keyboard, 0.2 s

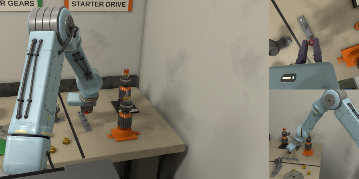R -125 629 1173, -4 86 51, 100 -1 8, 17. Camera 688, 3 41 91, 100 -8 0

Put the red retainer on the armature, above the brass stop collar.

> d18 r32 s20 e1 x17
